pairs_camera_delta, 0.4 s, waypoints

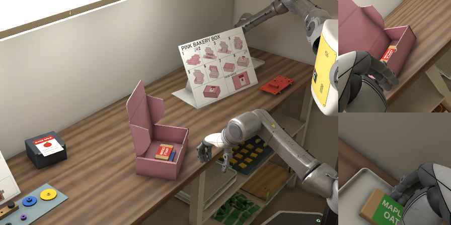R 320 -349 2608, -2 86 51, -79 -33 52, 48, tips 13 17 134, 25 82 136, 7 82 135, -11 81 131. L 159 170 1527, -2 86 52, 65 40 -65, 64, tips 12 -11 133, 25 -91 135, 6 -91 136, -11 -91 131. Base. Camera 1063, 2 -86 -52

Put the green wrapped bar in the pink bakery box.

R: position x=+0 y=-9 z=-5 rotation rx=-0.1 ry=+0.1 rz=-0.1 grip=-16 thumb thumb_x=+0 thumb_y=+9 thumb_z=-1 index index_x=-1 index_y=-6 index_z=-1 middle middle_x=+0 middle_y=-3 middle_z=+0 ring ring_x=+0 ring_y=-1 ring_z=+0 | L: position x=+0 y=+0 z=+0 grip=+1 thumb thumb_x=+0 thumb_y=-1 thumb_z=+0 index index_x=+0 index_y=+0 index_z=+0 middle middle_x=+0 middle_y=+1 middle_z=-1 ring ring_x=+0 ring_y=+0 ring_z=+0 | base forward=+0 left=+0 turn_left=+0.0
